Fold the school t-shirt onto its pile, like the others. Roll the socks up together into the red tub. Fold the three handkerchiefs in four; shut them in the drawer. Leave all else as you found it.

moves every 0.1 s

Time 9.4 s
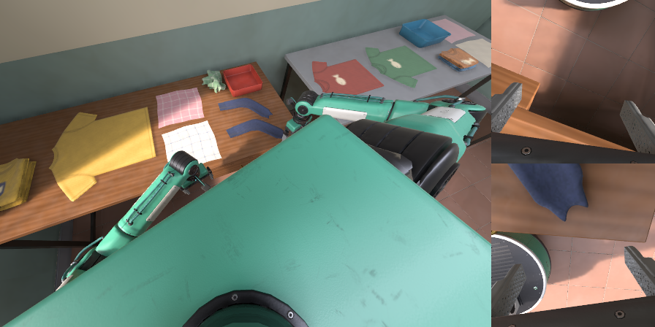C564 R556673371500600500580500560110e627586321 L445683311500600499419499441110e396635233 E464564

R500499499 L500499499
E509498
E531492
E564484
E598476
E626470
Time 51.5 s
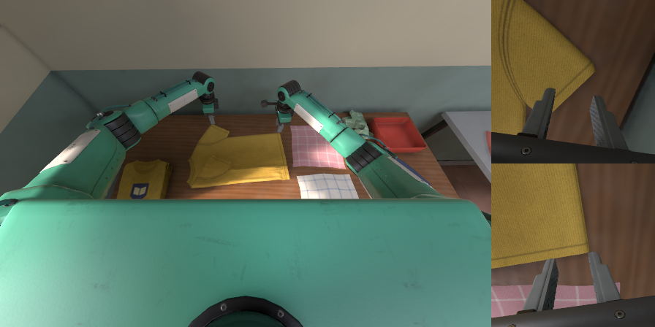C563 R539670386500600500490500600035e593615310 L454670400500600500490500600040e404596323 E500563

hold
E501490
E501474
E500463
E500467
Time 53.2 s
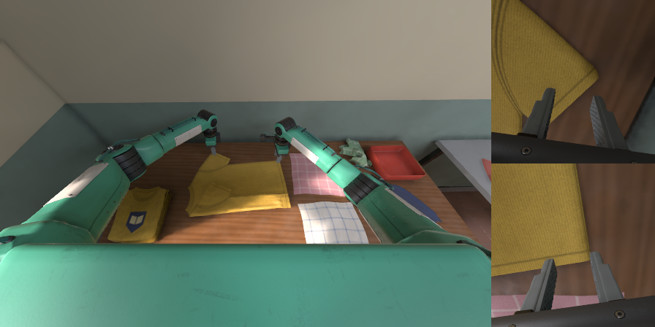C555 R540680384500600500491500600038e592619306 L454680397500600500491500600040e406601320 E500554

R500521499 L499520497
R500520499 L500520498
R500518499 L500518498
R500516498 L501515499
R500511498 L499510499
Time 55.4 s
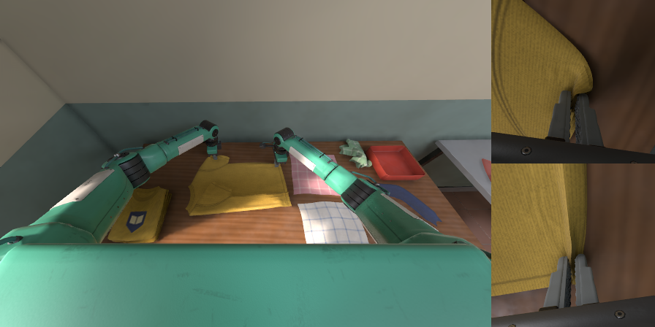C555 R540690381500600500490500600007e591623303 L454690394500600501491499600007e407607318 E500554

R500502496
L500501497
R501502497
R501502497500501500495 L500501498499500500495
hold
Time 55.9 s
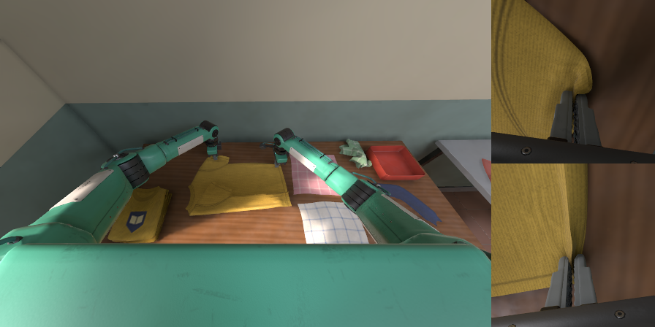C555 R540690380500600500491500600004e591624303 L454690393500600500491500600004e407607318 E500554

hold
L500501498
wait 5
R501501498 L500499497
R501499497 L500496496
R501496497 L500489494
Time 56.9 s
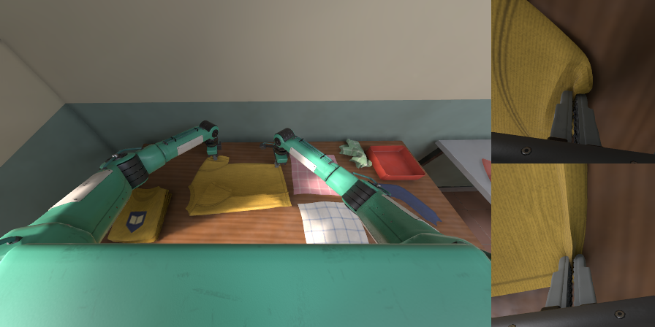C555 R540690380500600500491500600004e591624302 L454689392500600500491500600004e406607317 E500554

R501494497 L500483492
R501491496 L500478489e486491500
R501490496 L500478487
R501491495 L501478485
R501492495 L501479484
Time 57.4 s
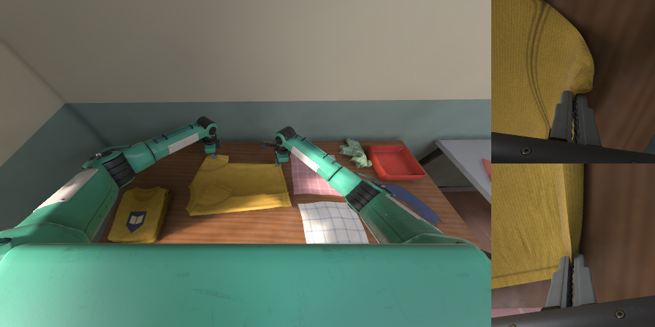C555 R541686378500600500491500600004e594623302 L455679386500600500491500600004e398604316 E500554

R501493494 L501479483
R501493494 L501480481
R501494494 L501482479
R501495494 L501485478
R501496493 L501487478
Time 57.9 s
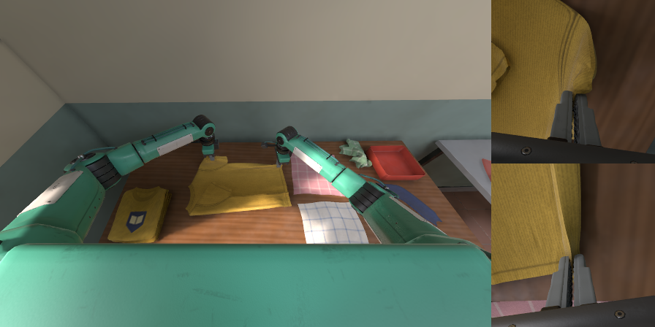C555 R541684376500600500491500600004e596623300 L455670376500600500491500600004e389602313 E500554

R501496492 L501487477
R502496492 L502488475
R502496492 L502490474
R502498492 L502493474
R501499493 L502496475
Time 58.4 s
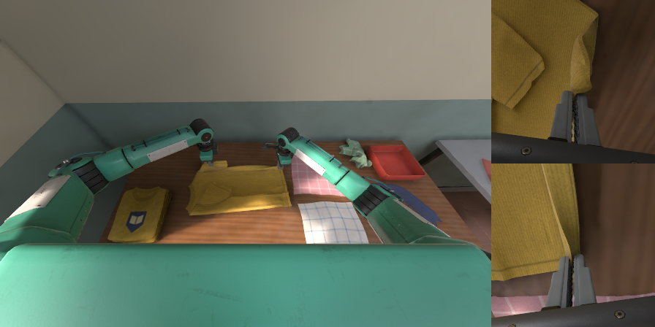C555 R542682372500600500491500600004e599624298 L456665364500600500491500600004e383601308 E500554

R501499493 L503500475e491500493
R501499493 L503504475
R501501493 L502508475
R501502494 L502510475
R501502494 L502512476
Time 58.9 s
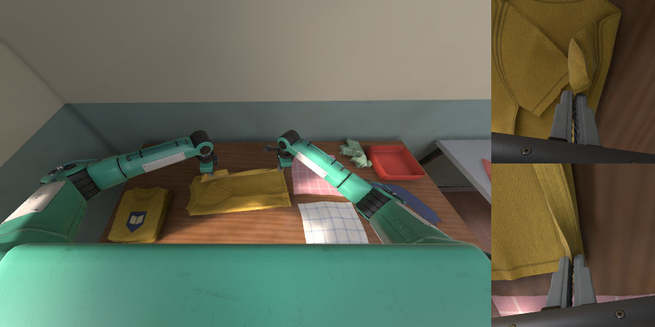C555 R542683369500600500491500600004e601625296 L457669352500600500491500600004e379603304 E500554

R500502494 L502514478
R500502494 L502515480
R500502494 L502516482
R501502495 L502518483
R501502495 L502519484
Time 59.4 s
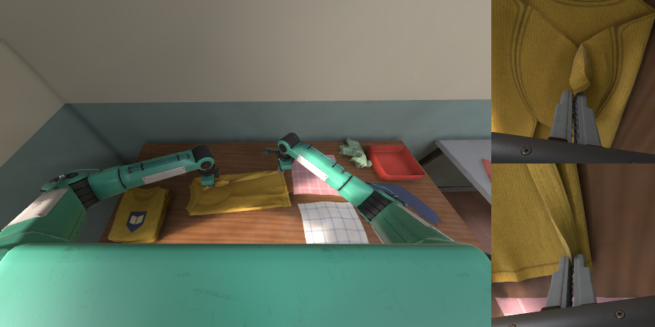C555 R542685367500600500491500600004e602626295 L458678342500600500491500600004e377608300 E500554

R501502495 L501519486
R500502496 L501517489
R500502497 L501513493
L501507496
L500503498
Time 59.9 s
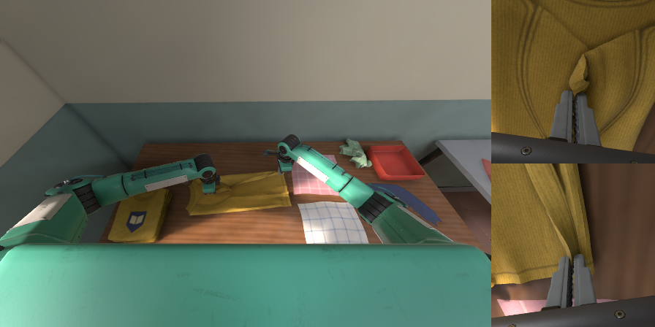C555 R542686365500600500491500600004e602626294 L458685338500600500491500600004e378611297 E500554

hold
hold
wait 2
R500499497500500500510 L500499497500500500510
R501499495500500500524 L501500495500500500524
R501498493 L501500492
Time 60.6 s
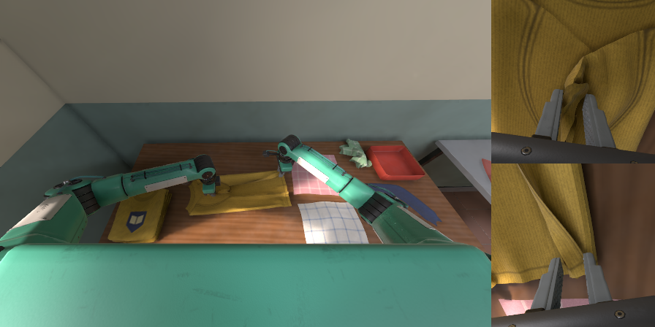C555 R543686365500600500491500600028e603626293 L458685337500600500491500600028e377611297 E500554

R501498491500500500504 L501500489501500500504
R501498488 L501500485
R501499487500499500503 L502501483500500500503
R501500487 L502500482
R501501487500500500500 L502500481
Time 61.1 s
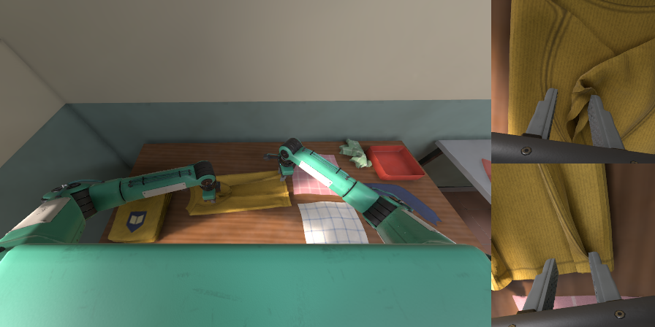C555 R543686359500600500490500600035e605627290 L459685330500600500491500600035e376613294 E500554

R502500487 L501500481
R502499487 L501499481
R501498487 L502497482
R501496487 L502496482
R501494488 L502495483e497498499
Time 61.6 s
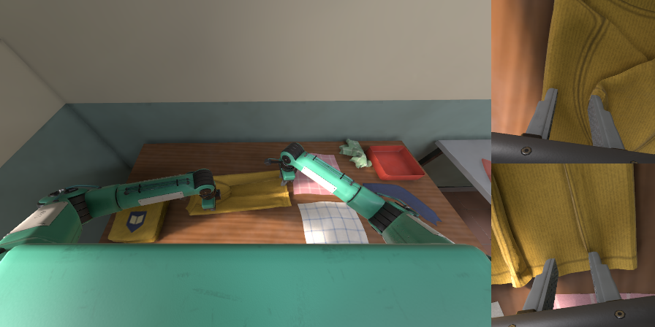C555 R544685353500600500491500600035e609628286 L460685321500600500491500600035e374614291 E500554

R501494490 L501495486
R501496492 L501496490
R501497495 L500497493
R500498497
hold
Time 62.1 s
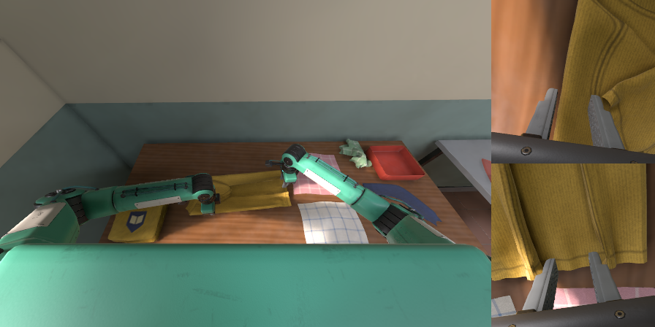C555 R544683350500600500491500600035e611628285 L460683317500600500491500600035e373613291 E500554

hold
hold
R500498499500502500503 L502498501500501500503
R501497498500504500504 L503495503500504500504
R502496496500508500500 L506491506500507500500
R503494494500512500500 L508488509500511500500
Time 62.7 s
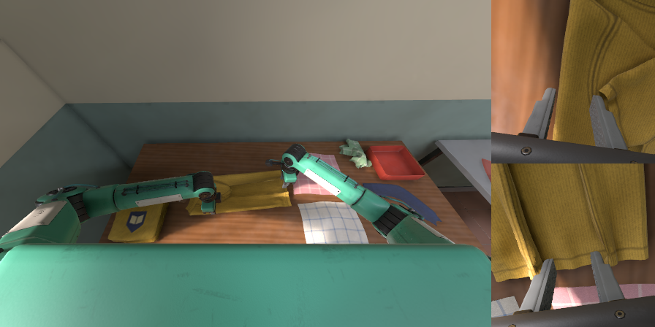C555 R544683349500600500497500600039e611628284 L462682318500600500496500600039e374612292 E500554

R504492493500515500500 L511485512500514500500
R504492492500517499505 L514484514500516500505
R504492492500518500500 L516484516501516500500
R503493492500517500500 L517487516501516500500
R502494492500517500500 L518490516500516500500
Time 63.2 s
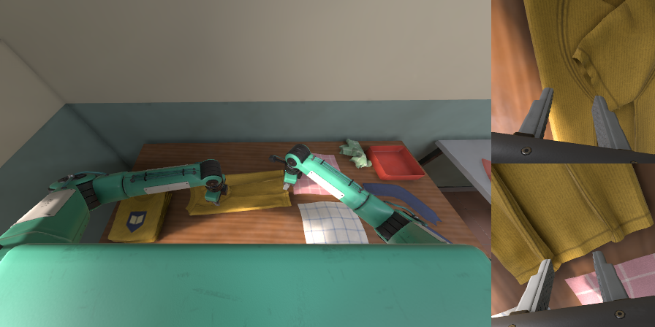C555 R546679346500600500526500596044e612630280 L469674326500600500523500597044e380609301 E500554

R501495491500517500500 L519493517500516500500
R501495491500517500500 L521497520500516500500
R500497490500516500503 L523499521500516500503
R500497489500516500500 L525499523500516500500
R500497489500516500500 L526499524501517500500
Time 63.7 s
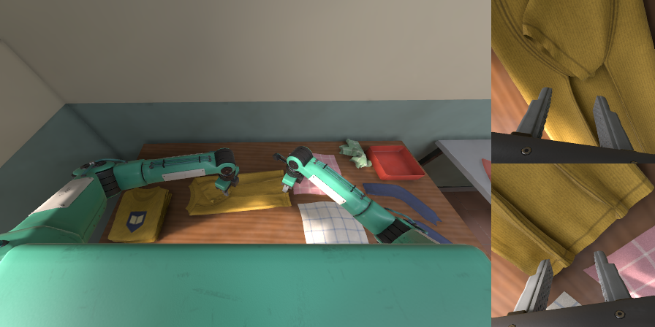C555 R546677341500600500554500584047e611633275 L480673337500600499551501586047e392607311 E500554

R500497489500515500500 L528499526501517500500
R499497488500515500500 L530499526500516500500
R499498488500515500500 L532498528500516499500
R500497489500516500500 L533499527500516499500
R500498489500516500500 L533499526501516500500
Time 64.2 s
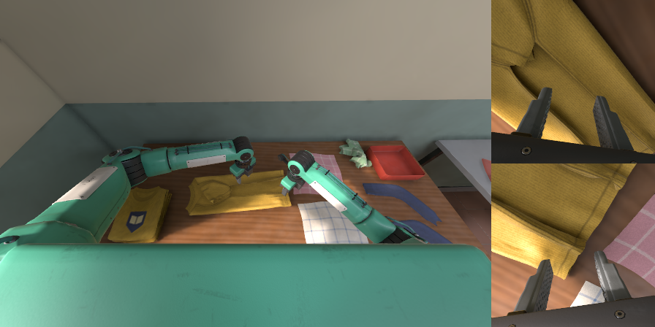C555 R546676336500600500575500566047e610636269 L496673351500600499574501567047e410604320 E500554

R500498489500516500500 L534499524501516500500
R500498489500515499500 L534498522501516500500
R499498491500515499500 L534499519501516500500
R499499492500515500500 L534499515501517499500
R499499493500515500500 L533499513501516499500
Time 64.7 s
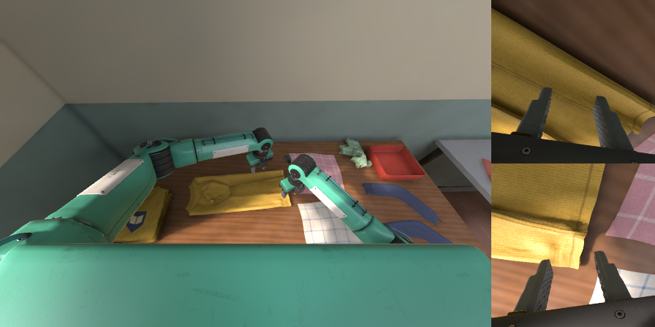C555 R546676331500600500591500542047e608639264 L514673363500600500591500543047e430601325 E500554

R499499495500515500500 L534500508500515500500
R497500496500514500500 L536502504500514500500
R496505497500513500500 L538507502501513500500e545496497
R494509497500512500500 L539512502501512500500
R493513498500511500500 L533517501501511499500
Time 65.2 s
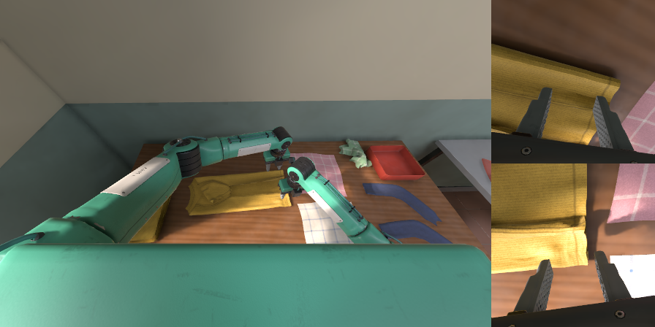C555 R545678329500600500598500518047e603643260 L534676366499600500598501519047e453599324 E500554

R494517498500509500500 L523522499500510499500
R496521499500506500500 L510525499
R498523499 L503524499501502500500
R499520499 L499519500
R499514499 L499512499
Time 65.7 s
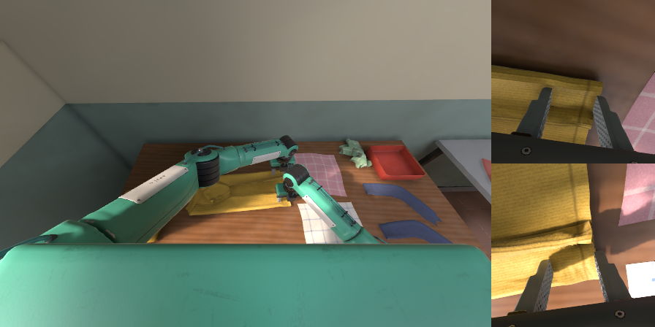C555 R543688329500600500600500509047e600645256 L540688366500600500600500509047e465604319 E500554

R500506499500500500497 L498505499500500500497
R499501499500500500509
L499501499
hold
hold
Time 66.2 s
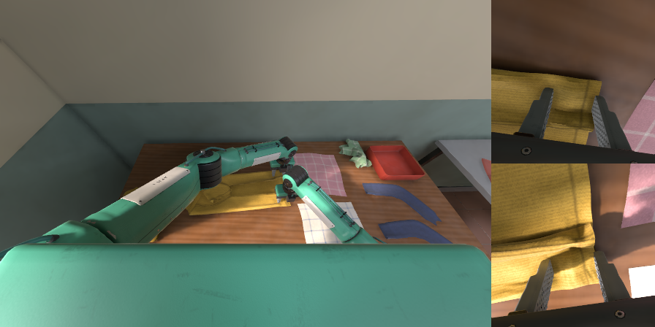C555 R543690329500600500600500509046e600646257 L540690366500600500600500509044e466604318 E500554

hold
L499502499500500500503
L499503499
L499503499500500500497
hold
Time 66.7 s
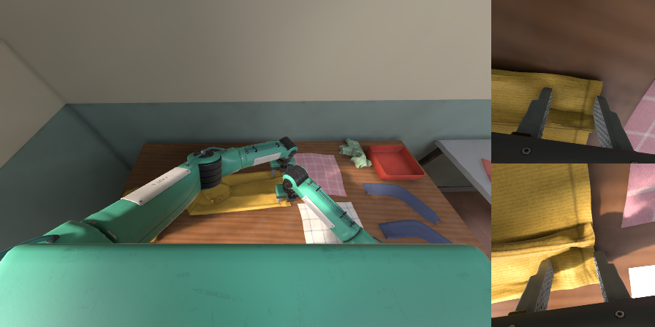C555 R543690329500600500600500509046e600646257 L540690367500600500600500509044e467604318 E500554

hold
hold
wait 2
R498501499500500500493 L497502498500500500495
R497502499500500500490 L495502498500500500490
R495502499500500500490 L494502498
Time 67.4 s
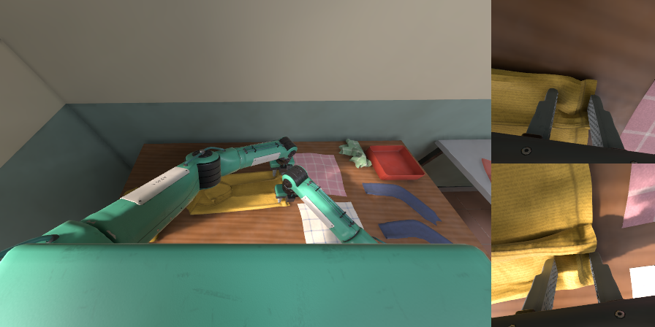C555 R543690329500600500600500509032e600646257 L540690366500600500600500509034e465604319 E500554

R494501499500500500490 L493502498500499500491
R494502499 L493502498
R495502499500500500493 L494502498499500500494
R495502498 L494502499
R495502498500499500492 L494502499500500500492
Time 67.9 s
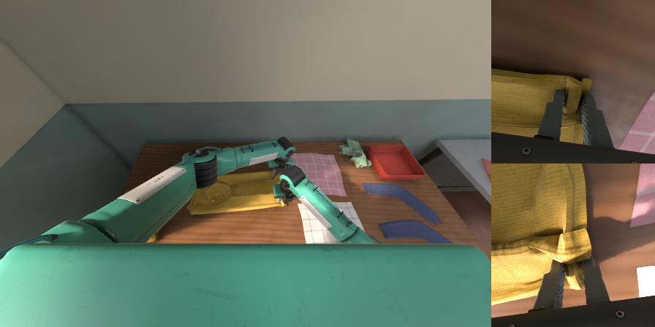C555 R541690329500600501600500509014e598646257 L538690366500600500600500509014e463605319 E500554

R495502498 L493502498
R494502498499500500494 L493502498500499500495
R494502498 L493502498
R495502498 L494502498
L495502499
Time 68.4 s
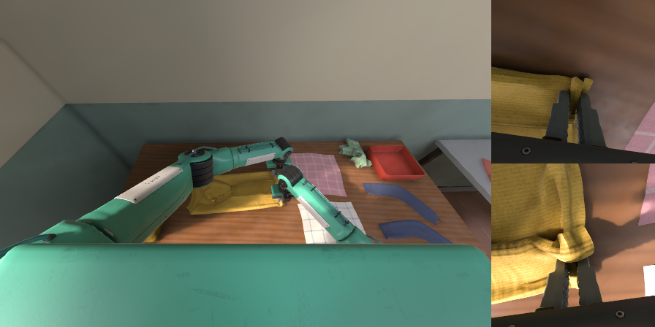C555 R539690329501600500600499509011e597647258 L536690366501600500600499510010e460605320 E500554

L496502499
R498502499500500501495 L497502499500500501495
L496502499500500501495
R498503498
hold
hold
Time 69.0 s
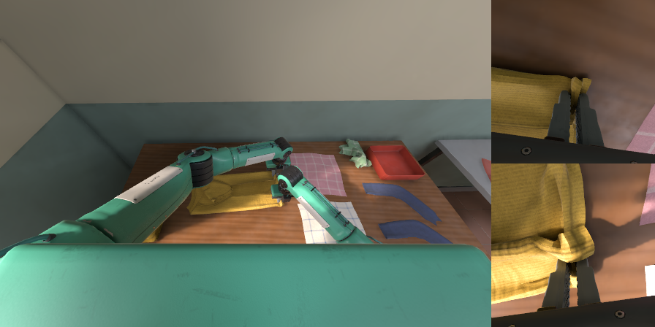C555 R539690329500600500600500509009e597647258 L535690366500600500600500509007e459605320 E500554

R497500498 L496499499
R495496498 L494495499
R491489498 L490488499
R488482497 L488482499e483491509
R485477496 L485477498
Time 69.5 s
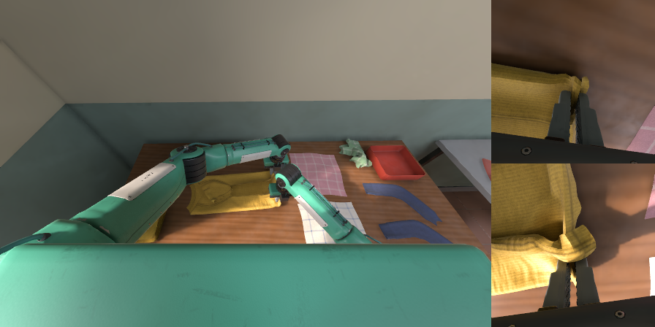C555 R535684328500600500600500509008e595647258 L532684366500600500600500509007e454604322 E500554

R483476497 L482475498
R481476497 L480476498
R480476497 L479476499
R479477497e488499517 L479477498
R477477497e495493525 L478477497
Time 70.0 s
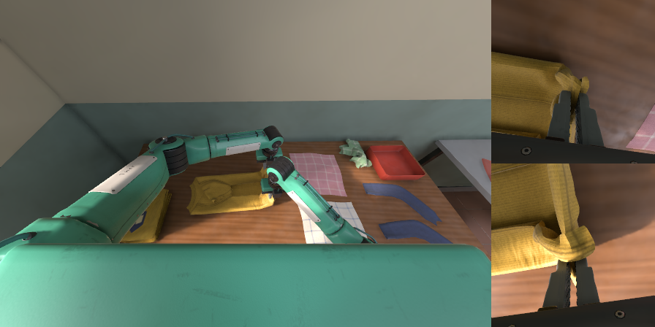C555 R525672327500600500600500509008e589648265 L522672365500600501600500510007e440599327 E500554

R477479496e500489531 L477479497
R476479496e500486533 L475480497
R475481496e498485534 L474480497
R474481497e495484534 L474480496
R475484497e493486530 L475484496
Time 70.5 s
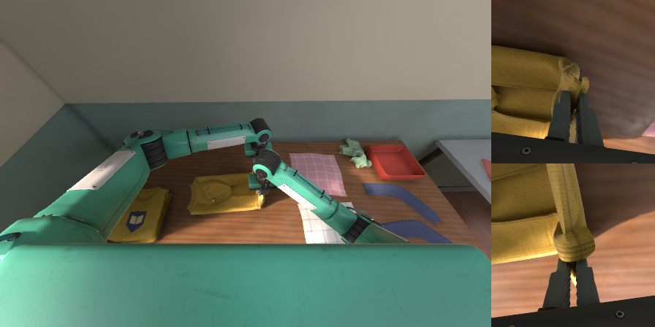C555 R513662325500600500600500509008e588641281 L509662363500600500600500509007e425594328 E500554

R478486497e492488526 L478487497
R484491497e494490519 L484491497
R489494498e496493513 L490494498
Re498496507 L495497498
hold
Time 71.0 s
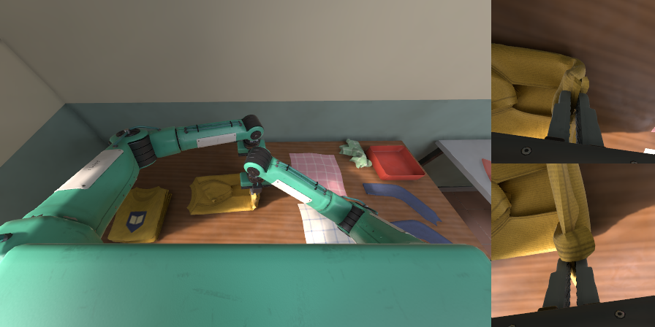C555 R507659325500600500600500509008e586636290 L503659363500600500600500510007e418592328 E500554

hold
hold
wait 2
R497496499e499496505 L498496499
R494492498e498493511 L495492499
R489486498e495488518 L489486498
